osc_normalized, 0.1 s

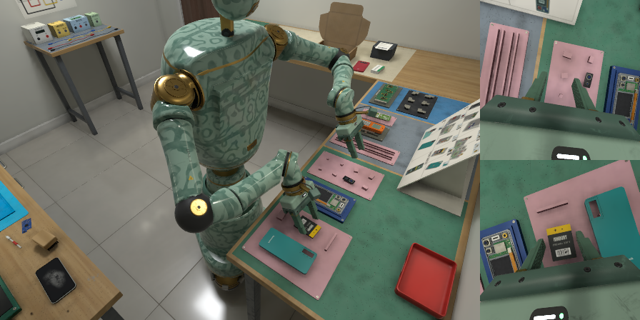R 466 -141 34, 48 -4 -88, -9 -100 0, 60. L 474 210 80, 50 -2 -86, -4 -100 0, 50. Base. Camera 629 -642 752, -48 57 -67, 79 61 -4

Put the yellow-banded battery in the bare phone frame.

[0.005, 0.003, -0.013, 0.000, 0.000, 0.000, -0.10, 0.000, 0.000, 0.000, 0.000, 0.000, 0.000, 0.10, 0.000, 0.000, 0.000]
